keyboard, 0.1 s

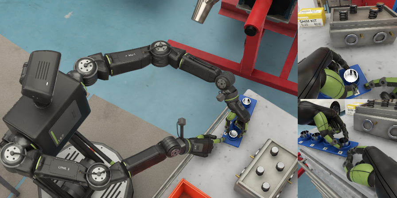R 146 1792 808, 27 76 59, 94 -8 -33, 0, tips 33 78 95, 29 111 121, 6 40 64, -10 38 59, -22 38 55. L 251 1763 818, -26 82 -50, -89 0 46, 21, tips 16 -22 124, 16 -71 125, 7 -45 62, -10 -43 56, -22 -42 51. Camera 2719, -5 87 49, 100 5 0

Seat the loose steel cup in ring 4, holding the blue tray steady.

R> index 0 -1 0 L> z8 index -1 -1 0 middle 0 1 2 ring 0 1 1 little 0 1 4
